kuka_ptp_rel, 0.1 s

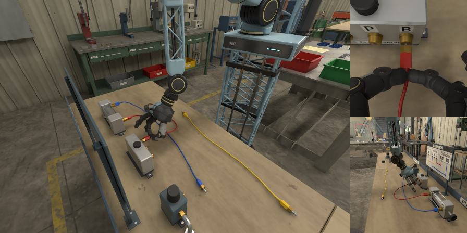R joints 23 61 15 115 22 -30 63, 732 -131 906, 52 -14 -85, -25 -97 1, 0, tips 0 -14 159, 30 94 176, 0 7 161, -30 94 176. Torso joints 738. Base. Camera 1070 327 1439, -60 -53 -60, -66 75 -1

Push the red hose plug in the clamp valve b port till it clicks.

PTP_REL {A1 -0.08, A2 -0.05, A3 -0.07, A4 -0.26, A5 0.14, A6 0.27, A7 -0.10}
SET_thumb({thumb_x 0.0, thumb_y 2.2, thumb_z -2.2})
SET_middle({middle_x 0.0, middle_y -3.0, middle_z -4.2})
